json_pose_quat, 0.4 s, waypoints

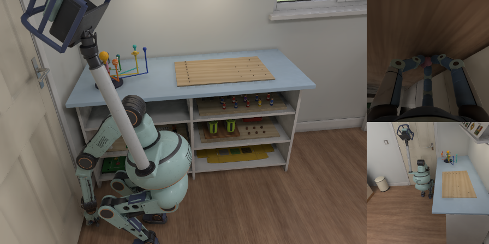R 373 -58 18, 22 -26 -94, 96 20 18, 14, tips 0 -16 146, 13 8 146, -12 7 146. Base. Camera -390 1115 1536, 11 -83 -54, -99 -10 -5
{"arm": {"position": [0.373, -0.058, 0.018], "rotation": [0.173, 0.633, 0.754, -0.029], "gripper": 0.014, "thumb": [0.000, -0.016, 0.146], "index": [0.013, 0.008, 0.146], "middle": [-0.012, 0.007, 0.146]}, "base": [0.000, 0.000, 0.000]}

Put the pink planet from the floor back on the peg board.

{"arm": {"position": [0.370, -0.057, 0.036], "gripper": 0.000, "thumb": [0.000, -0.008, 0.142], "index": [0.003, 0.001, 0.140], "middle": [-0.002, 0.002, 0.140]}}
